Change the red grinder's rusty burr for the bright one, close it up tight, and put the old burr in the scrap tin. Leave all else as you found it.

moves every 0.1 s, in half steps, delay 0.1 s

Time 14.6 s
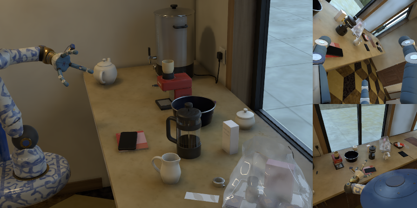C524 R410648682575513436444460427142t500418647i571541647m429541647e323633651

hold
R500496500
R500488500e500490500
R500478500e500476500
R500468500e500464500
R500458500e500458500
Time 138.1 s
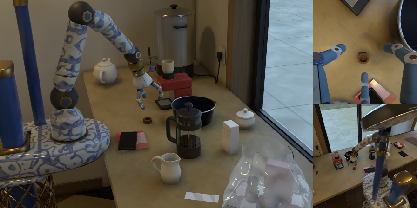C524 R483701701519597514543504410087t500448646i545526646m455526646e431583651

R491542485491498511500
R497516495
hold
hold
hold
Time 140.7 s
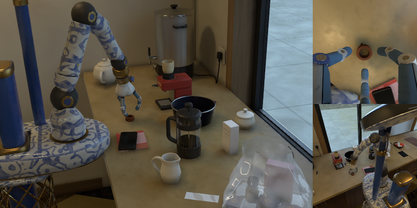C524 R460709706510599511563502422060t500462647i533519647m467519647e428583656

R504542501
R503536500
R500520500
R500506500
hold
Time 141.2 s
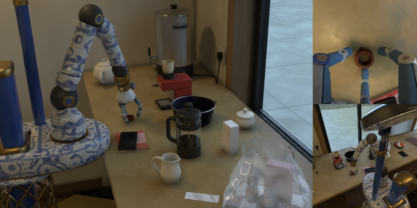C524 R460718706510599511563502422059t500463647i533519647m468519647e433586661

hold
Rt500503500i497499500m502498500
Rt500508500i493496500m507496500
Rt500512500i489494500m510494500
Rt500512500i490494500m511494500
Rt500512500i489494500m499501500
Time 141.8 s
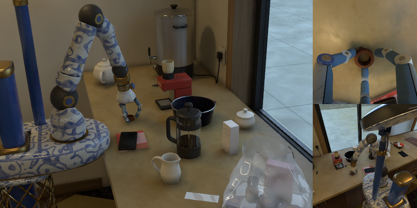C524 R460718706510599511563502422040t500473647i524514647m476514647e433586661

R500500500t500501499i498498499m503499499
Rt500504497i494496496m508495496
Rt500504497i492494495m512492495
Rt500504498i493496497m508495497
R500496500t500505498i494498497
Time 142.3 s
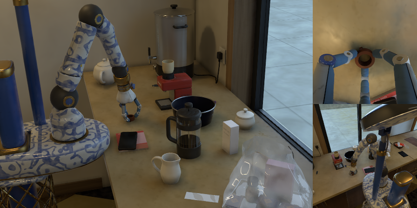C524 R460718706510599511563502422038t500473646i523513646m476514646e433586661

R500492500
R500486500i493498497
R500480500i493497498m508495497
R500474500
R498470499t500506498i492496498m509495497
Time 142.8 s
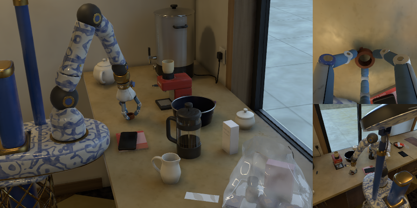C524 R460713706510599511563502422038t500474646i523513646m476514646e430585659

R500480500t500507497i491496497m510494496
R500492500m511494495
hold
hold
R519484492501502498500
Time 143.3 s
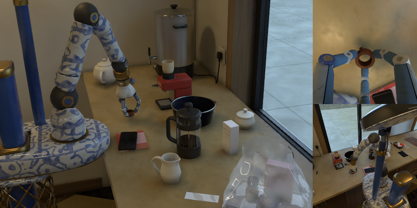C524 R461711706510599511563502422038t500474646i523513646m476514646e429584657

R541470484503504497500
R562460478502508494500
R578456473503510490500
R589454469504512488500
R590452467506514487500
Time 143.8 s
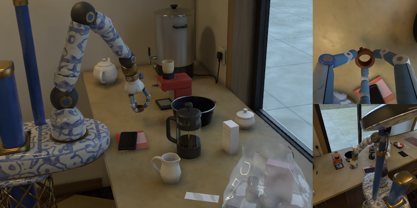C524 R477701701517598513557501418038t500474646i523513646m476514646e427582651

R590454467505516484500e498498478
R588456468505518484500
R592456466507520482500
R590458467508522481500
R592460469508524481500
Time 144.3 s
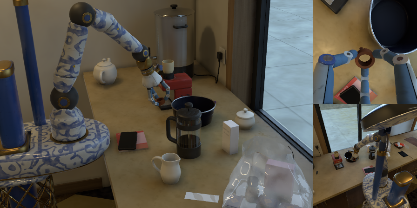C524 R502690692533593514542499409038t500474646i523513646m476514646e427582646

R592460469509524482500
R592460469509524482500
R592460469510524485500
R592462469510522485500
R593464467508520486500
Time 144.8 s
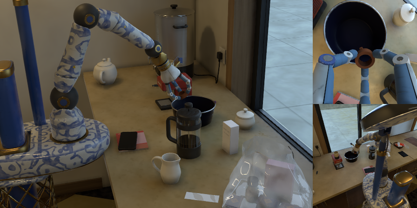C524 R527680683549586513522502403038t500474646i523513646m476514646e432583646

R593464467509518489500
R595464468509516492500
R596466467508516493500
R593470467505514494500
R593474467504510495500
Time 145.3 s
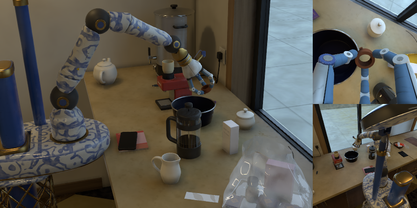C524 R552671674556582510508507401038t500474646i523513646m476514646e444589644

R591480470505508497500e562538483
R574492475
R553500481503504497500
R528502491
hold
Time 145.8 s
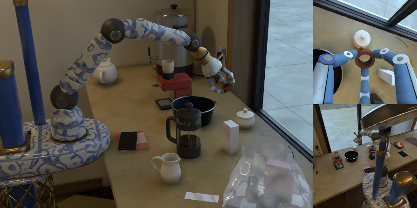C524 R569669669557581510503510401038t500474646i523513646m476514646e457597642

Ri490496496m511493496
hold
hold
hold
B500498500
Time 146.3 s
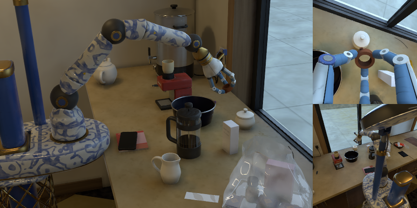C524 R569669669558581510503510401038t500474646i522514646m475513646e456597642

B500492500
B499483500
B499474500
B499466501
B499458501
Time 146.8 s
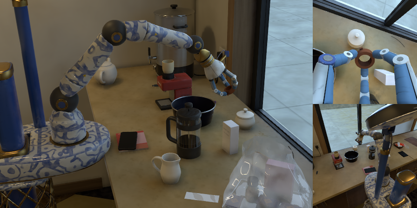C524 R571669657558581510503510401038t500474646i522514646m475513646e458597632

B498452501
B498448500
B498444501
Ri492495497m512495496 B498442501
B498442501
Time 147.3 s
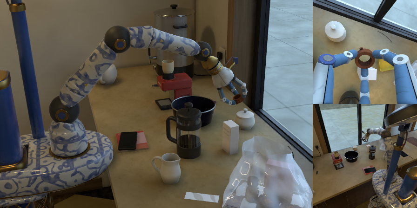C524 R576669632558581510503510401038t500474646i522514646m475514646e464597605

B498444500
B498446500
B498450501
B499456501
B499464501
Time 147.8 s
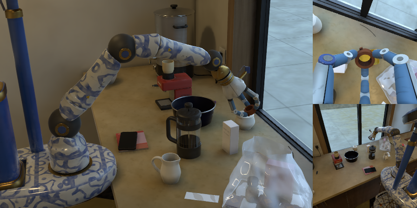C524 R581669605558581510504510401038t500474646i523513646m476514646e469597578

B499471500
B499480500
B500488500
hold
hold
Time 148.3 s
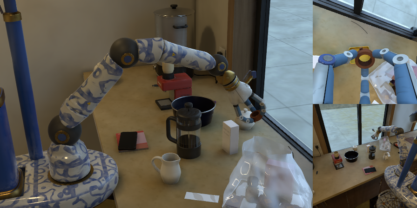C524 R583669597558581510504510401038t500474646i523513646m476514646e471597569

hold
hold
hold
R506510499497494497500t499506498i492497497m511493495
R513526497491484495500
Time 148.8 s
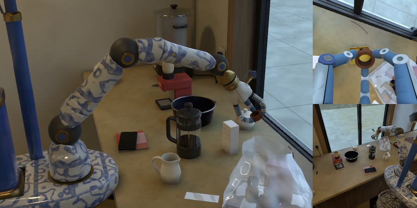C524 R584671597559580511507508401038t500474646i523513646m476514646e471598569

R518552497481470495500
R518570497473460499500
R514574498469452506500
R511564499469450513500
R511560496469450519500
